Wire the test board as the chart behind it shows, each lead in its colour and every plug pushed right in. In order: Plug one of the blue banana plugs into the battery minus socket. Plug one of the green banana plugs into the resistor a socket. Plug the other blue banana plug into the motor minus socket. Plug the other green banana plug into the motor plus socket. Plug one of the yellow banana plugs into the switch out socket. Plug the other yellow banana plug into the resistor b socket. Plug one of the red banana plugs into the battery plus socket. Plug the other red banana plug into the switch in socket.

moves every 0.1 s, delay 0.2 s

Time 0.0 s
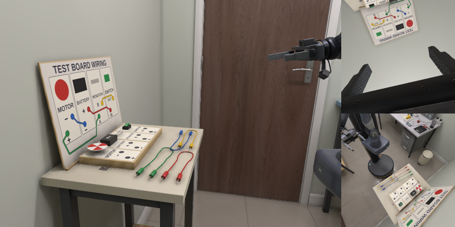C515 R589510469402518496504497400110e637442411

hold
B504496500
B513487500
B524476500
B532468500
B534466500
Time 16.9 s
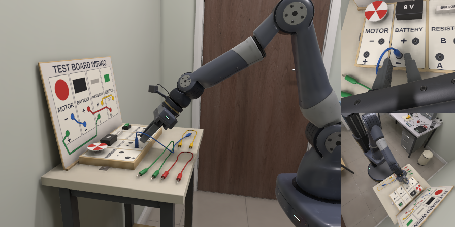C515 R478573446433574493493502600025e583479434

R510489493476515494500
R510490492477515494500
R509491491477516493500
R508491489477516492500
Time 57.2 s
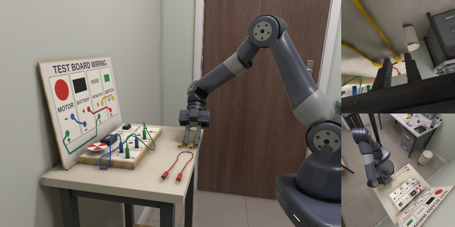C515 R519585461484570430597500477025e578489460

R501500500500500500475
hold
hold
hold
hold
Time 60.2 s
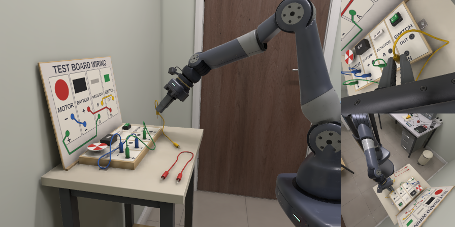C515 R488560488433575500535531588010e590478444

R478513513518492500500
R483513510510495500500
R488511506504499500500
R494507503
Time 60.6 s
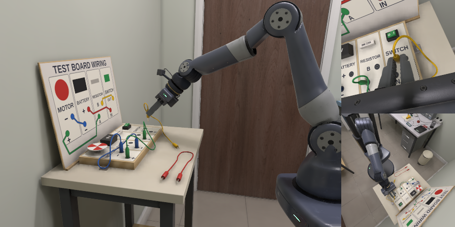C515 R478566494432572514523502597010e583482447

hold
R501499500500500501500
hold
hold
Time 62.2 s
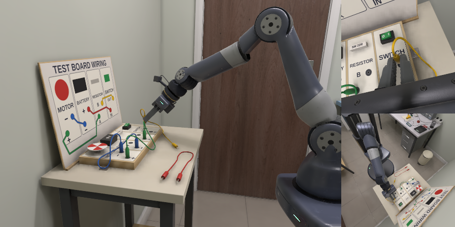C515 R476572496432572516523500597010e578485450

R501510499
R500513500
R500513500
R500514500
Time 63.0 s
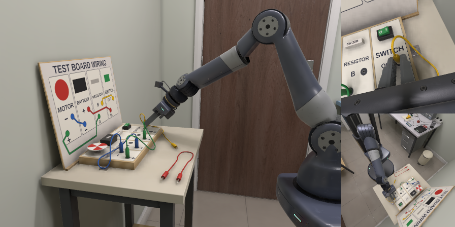C515 R476577496430570516523500597010e575487451

R501504500
R501501500
R500499500
R500498500
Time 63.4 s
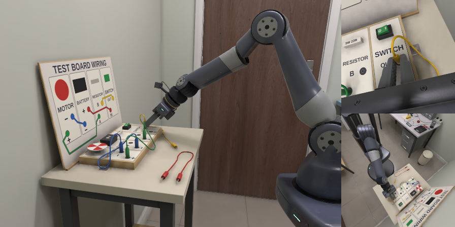C515 R476577496431571516523500597010e575487451

hold
hold
R500498501500500500515
hold
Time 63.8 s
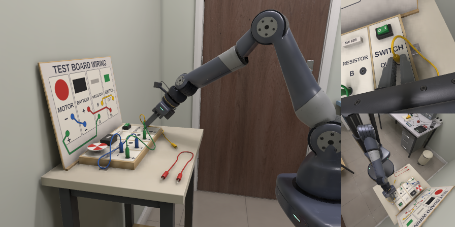C515 R476577496432572516523500597010e575487451

hold
R501500499
R504497499
R508492498
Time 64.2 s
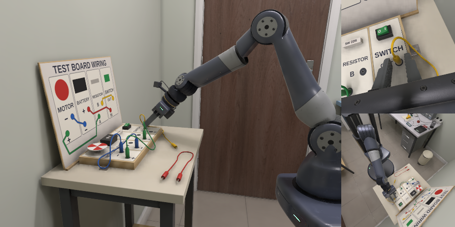C515 R476577496432572516523500597025e575487451

R514486496498500498500
R520481494494502496500
R521480491489505492500
R520482490483508487500
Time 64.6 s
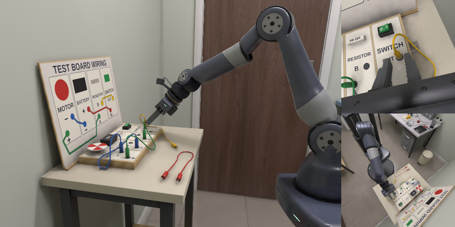C515 R480573495433573514523502597025e579485449

R518485489480510483500
R518487487479511482500
R516490485480511481500
R515491483481511480500
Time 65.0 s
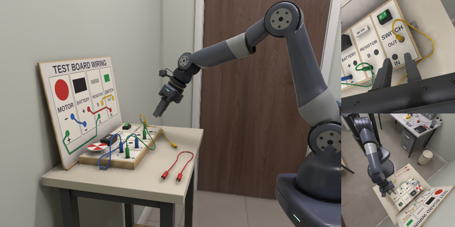C515 R488565490450587501537521591025e583482447

R514493481482512480500
R513496480483512480500
R512500480485512479500
R511504480485512477500
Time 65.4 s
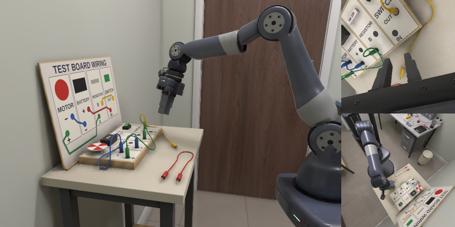C515 R494562483475595482560530574025e580484449

R510508482486512477500
R509511484487512477500
R507512487489511478500
R505514491491509479500
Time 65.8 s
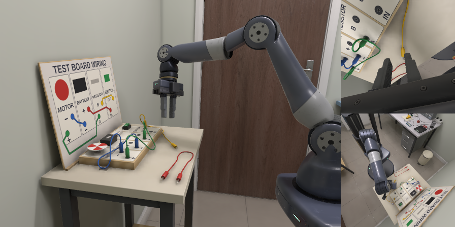C515 R499565474501593463581521555025e571490453

R503514493493507483500
R503514494495505489500
R503511495497503494500
R502505498
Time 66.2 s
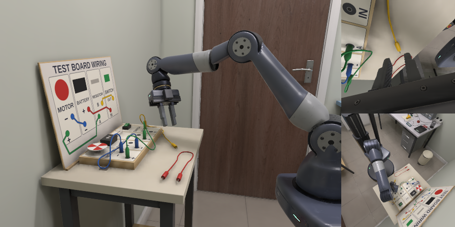C515 R500571471520584450591503542025e560501458

hold
hold
R502505496497500498500
R504511491492500496500
R505516488489500495500
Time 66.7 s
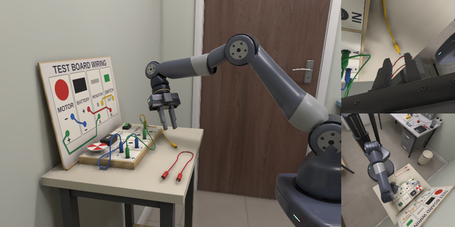C515 R501573470523582448591500541025e559503459

R506517487488500495500
R505517488491500496500
R505516489
R504512492
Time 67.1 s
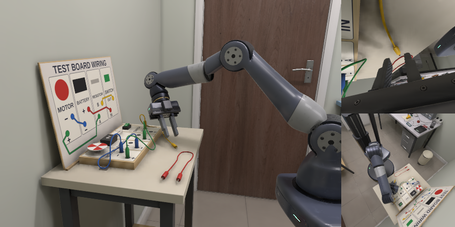C515 R502580465528573437591500541025e555508462

R503507495
hold
R501500499
hold
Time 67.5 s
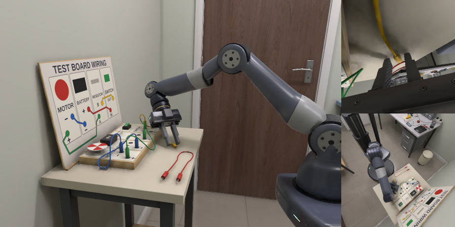C515 R504585462529570434591500541025e554510462

hold
R501499500500500500475
hold
hold
hold
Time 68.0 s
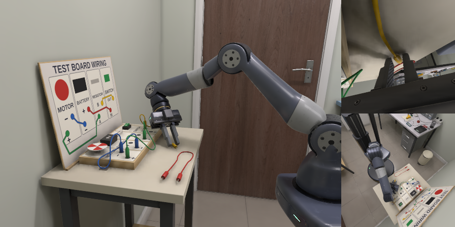C515 R504585461529570434591500541015e554509462

hold
hold
R500495500
R499486500500499501500
R499478500499498506500
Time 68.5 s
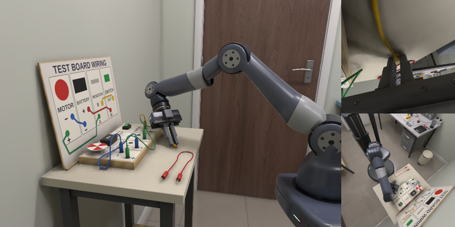C515 R504585461529570434591500541010e554509462

R498474501498496513500
R498472502499494520500
R498473502499493524500
R497474502500493526500
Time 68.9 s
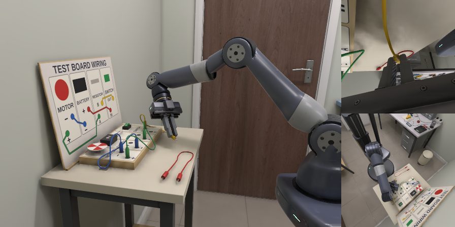C515 R503576462523572435588513545010e557505460

R495477502502494527500
R494479503504495528500
R493481504506495528500
R491483505508496527500
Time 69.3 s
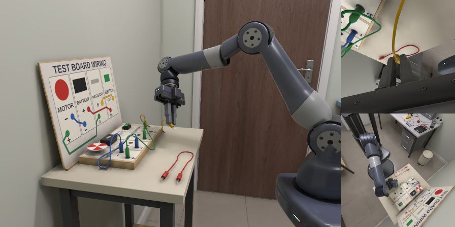C515 R501565463499578438572544554010e568494457

R489486505511496526500
R487489507513496525500
R485491508516497523500
R484494509518497521500
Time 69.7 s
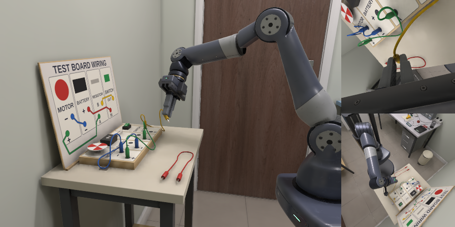C515 R496559465471580448546559566010e579485452

R482497510520496520500
R481501511521496518500
R480503511523495516500
R479506511524494513500
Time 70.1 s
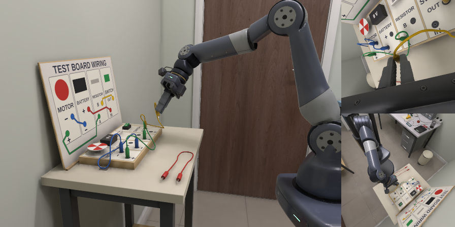C515 R488557470448580469524549584010e585480446

R478509510525493512500
R479514509524493510500
R480517507521493508500
R482518505515495506500
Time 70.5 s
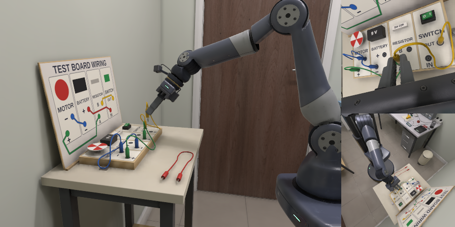C515 R479560474435576491509518598010e585480443

R486517503508498503500
R492511502
R497504501
R501501500500500500500
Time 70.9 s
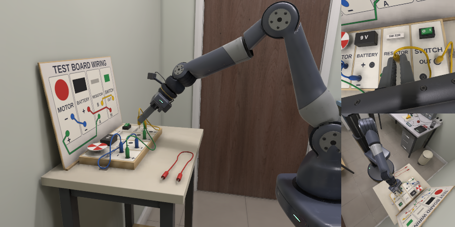C515 R472568476431572502502500600010e580482444

hold
hold
R500499500
hold
R500503500
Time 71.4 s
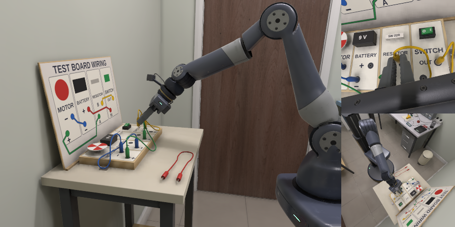C515 R472568476431572502502500600010e578483444

R500506500
R500508500
R501508500
R501507500
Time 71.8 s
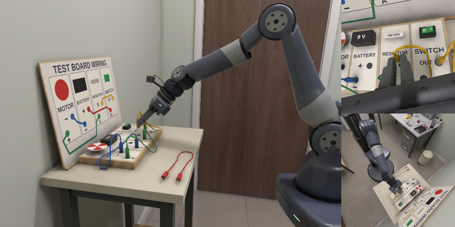C515 R471570477431572502502500600010e578484444

R501507500
R501509500
R501511500
R500512500
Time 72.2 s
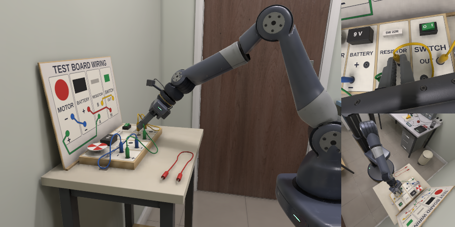C515 R471574477431572502502500600010e576484445

R500512500
R500515500
R500517500
R500516500
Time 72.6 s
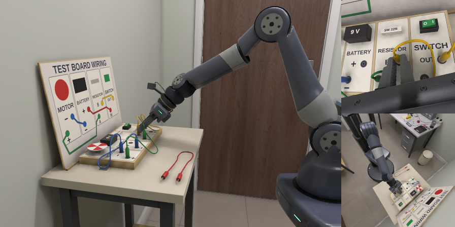C515 R471576477429571502502499600010e575485446

hold
R500508500
R500504500
R500501500
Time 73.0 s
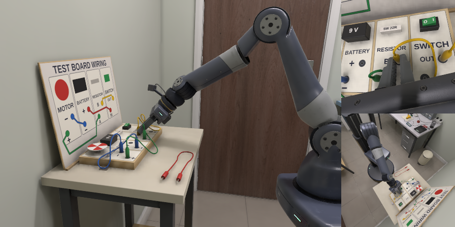C515 R471577477429570502502499600010e574486446

R500499500
R500498500
hold
hold
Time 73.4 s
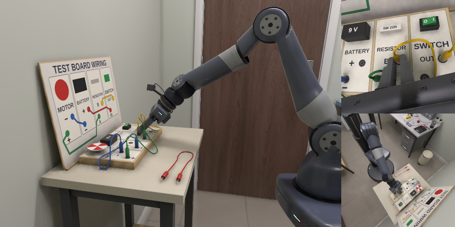C515 R471577477431572502502500600010e575486446

R500498500500500500516
hold
hold
hold
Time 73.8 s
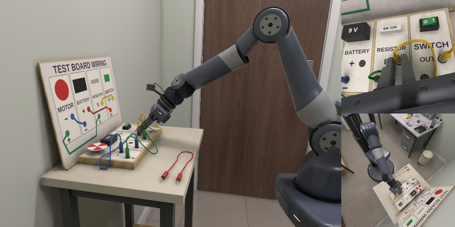C515 R471577477431572502502499600018e575486446

R503497500
R508493500
R516485498498501500500
R524478494496502500500
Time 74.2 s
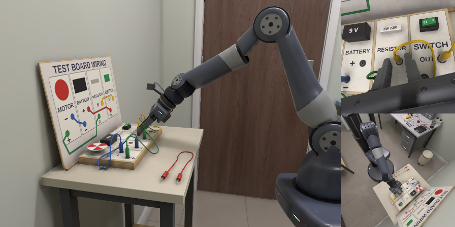C515 R472576477431572502502500600026e575485446

R527476490490505499500
R526480485482509497500
R523485480477511496500
R520489476476512495500
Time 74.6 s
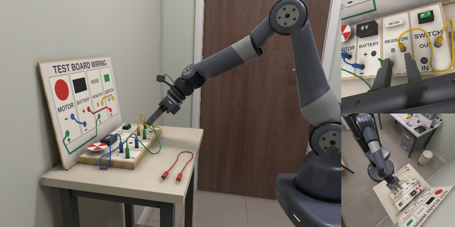C515 R482567473431573498508511599026e584480442

R518493475476512493500
R515495474476511492500
R514497474477511491500
R513497473477511489500
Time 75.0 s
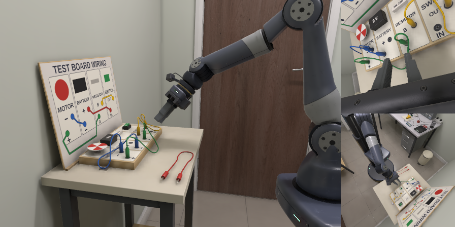C515 R490563463436575483527543586026e592477439

R513497473477511488500
R513497474478511487500
R513496475479511486500
R513496475480511485500
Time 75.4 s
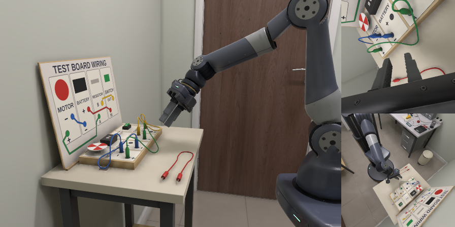C515 R495562451443575467549563561026e594476437

R513497475481511484500
R513497475481511483500
R512497475482511481500
R512497475483511480500
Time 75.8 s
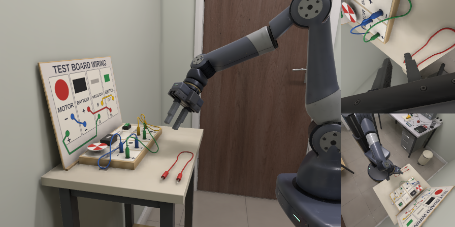C515 R501561440454575453571563531026e595476436

R512500475485511480500
R511502475486511480500
R510507476486511479500
R509512477487512478500
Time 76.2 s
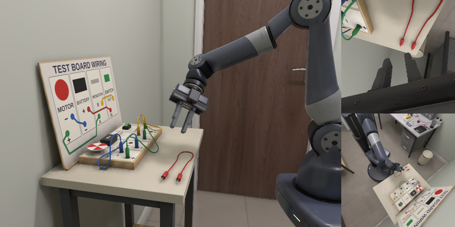C515 R506561429466574441590544503026e594476435

R506517480489511479500
R503521484491509481500
R501523488493508485500
R499521492496505491500
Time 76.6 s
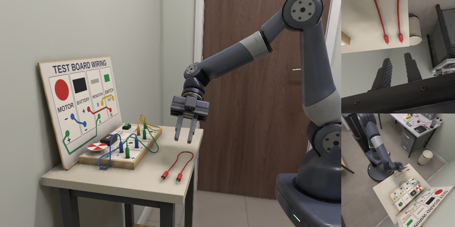C515 R509567419478571433598513482026e589477436

R500515495
hold
R500501500500500500500
R500499501
